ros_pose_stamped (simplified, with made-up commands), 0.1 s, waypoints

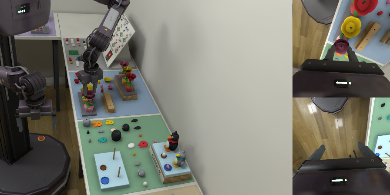R 389 -224 174, 0 0 -100, 71 71 0, 110. L 358 132 135, 0 -1 -100, 38 93 -1, 40. Base. Camera 1048 -773 975, -32 74 -59, 85 49 16
right_pose: {position: {x: 0.3893, y: -0.2240, z: 0.1736}, orientation: {x: -0.383, y: -0.924, z: 0.000, w: 0.002}}
right_gripper: {position: 0.1100}
left_pose: {position: {x: 0.3581, y: 0.1324, z: 0.1354}, orientation: {x: 0.193, y: 0.981, z: -0.004, w: 0.001}}
left_gripper: {position: 0.0405}
base: {forward: 0.0000, left: 0.0000, turn_left: 0.000}

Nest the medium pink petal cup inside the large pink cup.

right_pose: {position: {x: 0.3889, y: -0.2234, z: 0.1735}, orientation: {x: -0.379, y: -0.925, z: 0.001, w: 0.001}}
left_pose: {position: {x: 0.3574, y: 0.1334, z: 0.1289}, orientation: {x: 0.193, y: 0.981, z: -0.004, w: 0.001}}
left_gripper: {position: 0.0393}
base: {forward: 0.0003, left: 0.0002, turn_left: -0.001}
